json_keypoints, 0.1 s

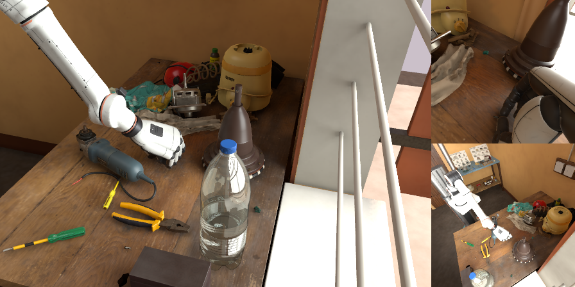R 726 29 757, 3 34 -94, 99 -11 0, 0, tips 25 55 154, 26 76 156, 9 62 99, -14 57 89, -30 57 80. Base. Camera 711 -999 1511, 14 81 -56, 99 -15 3
{"arm": {"points": [721.7, -12.2, 869.8, 715.8, 29.7, 757.1, 735.6, 27.6, 757.0], "thumb": [24.6, 55.0, 153.8], "index": [26.4, 75.6, 156.4], "middle": [9.3, 61.9, 99.3], "ring": [-13.6, 57.3, 88.5], "little": [-29.9, 56.6, 79.6]}, "base": [0.0, 0.0, 0.000]}

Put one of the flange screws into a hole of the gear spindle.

{"arm": {"points": [721.7, -12.2, 869.2, 715.7, 29.8, 756.5, 735.6, 27.6, 756.4], "thumb": [24.6, 58.0, 152.7], "index": [26.2, 73.0, 155.2], "middle": [9.3, 61.3, 95.8], "ring": [-14.6, 58.3, 84.5], "little": [-29.9, 57.6, 76.5]}, "base": [0.1, 0.1, 0.000]}
